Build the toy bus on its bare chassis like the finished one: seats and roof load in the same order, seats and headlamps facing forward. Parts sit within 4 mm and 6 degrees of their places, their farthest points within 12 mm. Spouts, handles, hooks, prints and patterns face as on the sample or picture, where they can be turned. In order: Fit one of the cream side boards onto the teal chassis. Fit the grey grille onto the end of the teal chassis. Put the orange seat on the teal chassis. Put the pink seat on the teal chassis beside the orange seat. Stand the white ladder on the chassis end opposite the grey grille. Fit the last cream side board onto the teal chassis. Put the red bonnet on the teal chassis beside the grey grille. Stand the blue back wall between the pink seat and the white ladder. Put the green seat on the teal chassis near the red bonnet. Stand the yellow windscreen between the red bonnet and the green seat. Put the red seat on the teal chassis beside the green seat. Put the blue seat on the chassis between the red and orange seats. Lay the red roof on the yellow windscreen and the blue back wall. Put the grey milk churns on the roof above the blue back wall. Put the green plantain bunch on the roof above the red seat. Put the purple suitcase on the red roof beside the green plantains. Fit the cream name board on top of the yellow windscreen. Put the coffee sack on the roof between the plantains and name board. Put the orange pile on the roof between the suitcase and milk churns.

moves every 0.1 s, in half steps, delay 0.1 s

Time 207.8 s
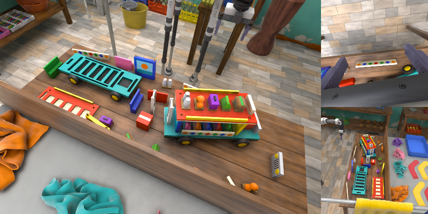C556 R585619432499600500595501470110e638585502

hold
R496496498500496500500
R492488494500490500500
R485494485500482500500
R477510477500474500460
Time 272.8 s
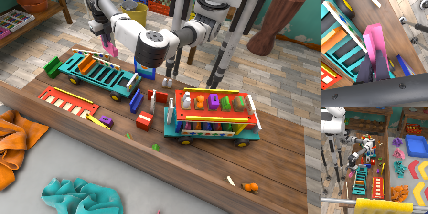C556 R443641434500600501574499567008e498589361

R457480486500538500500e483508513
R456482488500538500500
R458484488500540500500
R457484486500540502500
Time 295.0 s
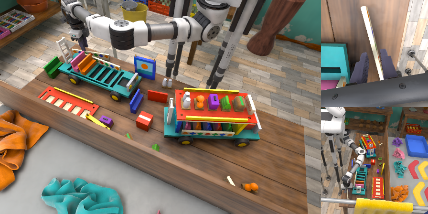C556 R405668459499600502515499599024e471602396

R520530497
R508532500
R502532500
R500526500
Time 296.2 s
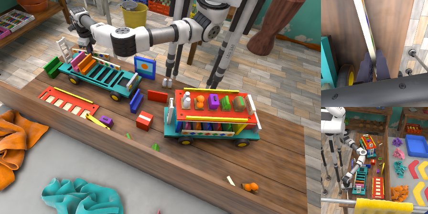C556 R410678459500600502515498599008e472607392

hold
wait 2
R500482500
R500460496
R503432486500502500500
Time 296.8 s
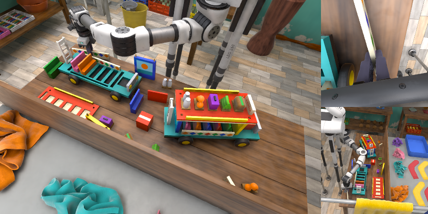C556 R410675459499600502515498599007e473606392

R505412476
R505398462500504500500
R510396454500506498500
R512396450500506498500
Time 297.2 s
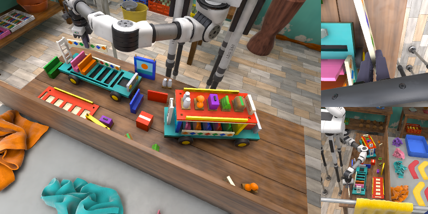C556 R412656453499600502517499599007e475597388

R510396448500506500500
R510396448498506500500
R510398448498508500500
R512414446500508498500
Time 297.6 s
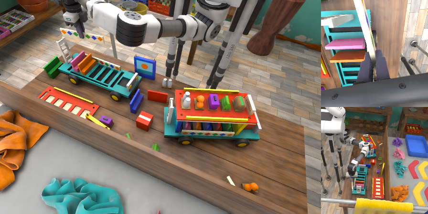C556 R414634442499600501522499598007e481586381

R514436439500508498500
R517464419500510500500
R520488403500512500500
R520512401500512500500
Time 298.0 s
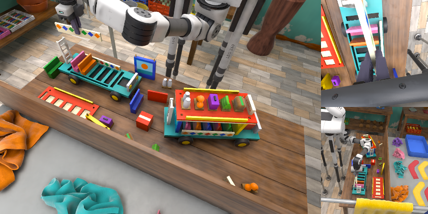C556 R417623427499600501529499596007e488580374

R520532411500510500500
R517560423500510500500e538540449
R515582433500508500500e532552455
R512598446500508498500
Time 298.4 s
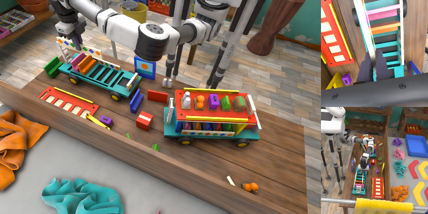C556 R421632409499600502536499593007e498584363

R507602462
R505592478500504500500
R504574488
R502552494
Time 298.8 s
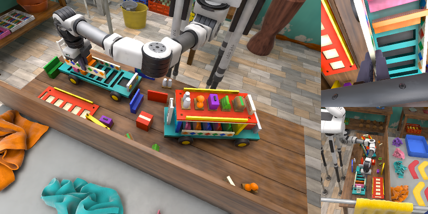C556 R422652402500600502539498592007e502595357

R500532498
R500514500
R500504500
hold
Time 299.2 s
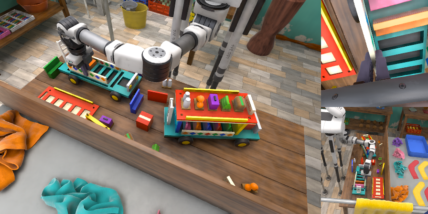C556 R423658401500600502539499592007e502599356

hold
R500502502
R498508502
R498512500
R498512500
R498510500500500502500
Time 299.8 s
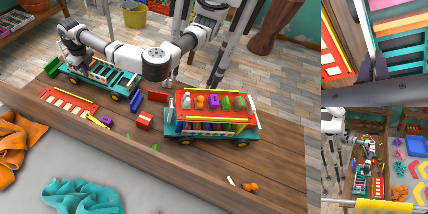C556 R422659401500600502539499592007e502600356

R498510500
R498510500
R500510500
R500508500
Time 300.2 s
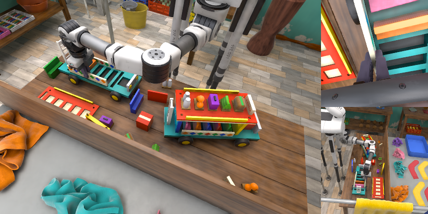C556 R422661401499600502539499592007e502601356

R500508500
R500510500
R500512500
R500512500
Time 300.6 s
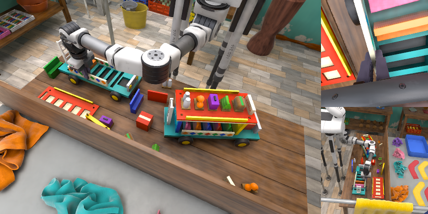C556 R422663401499600502539499592007e502602356

R500514500
R500516500
R500516500
hold
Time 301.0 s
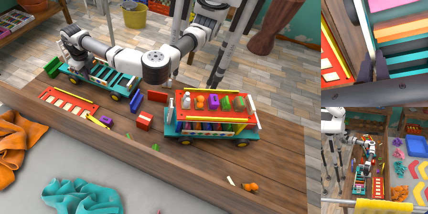C556 R422665401499600502539499592007e502603356

hold
R500504500500500500510
R500502500500500500508
R500500500
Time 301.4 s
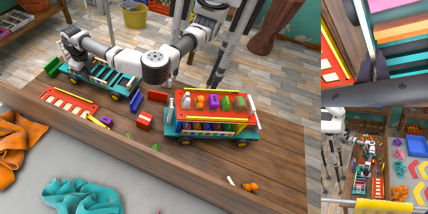C556 R422666401499600501539499592007e501603356

hold
hold
hold
hold
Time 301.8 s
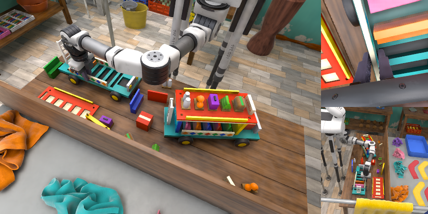C556 R422666401499600501539499592015e501603356

hold
R504484498
R508468494
R517454487
R529452477500500500540
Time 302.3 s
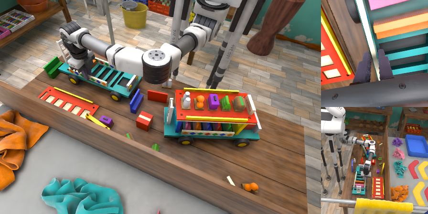C556 R423661401499600501539499592015e502601355

R550462462500500500540
R568476451500500500540
R580486441500500498540
R585488437500500498540e592502458
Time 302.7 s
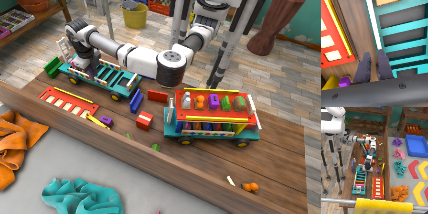C556 R434654392498600501539500592020e513597349

R585490437500500498540e596506462
R585492437500500500531e599502468
R587494437
R587496435
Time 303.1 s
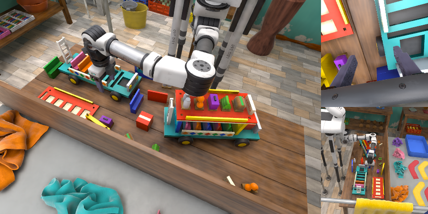C556 R452652379498600501539500592073e533597341

R587500435500502498500
R585508437
R584516439
R582524439
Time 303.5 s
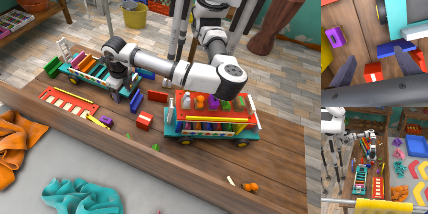C556 R470653365499600501540500592073e555597339

R580526441
R574526445500500498500
R562526454
R547524466e552518512
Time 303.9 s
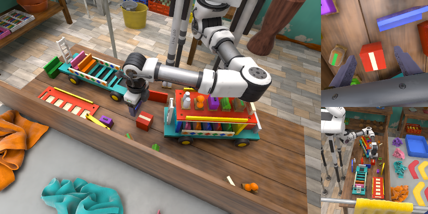C556 R487658353499600501540500592073e575600341

R533518475e532516509
R521512485
R510506492
hold
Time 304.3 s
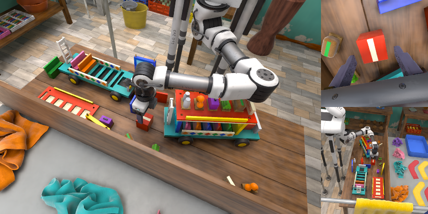C556 R493662349499600501540499592073e584603343

hold
hold
Re498486500
Re498458502
Re496430506
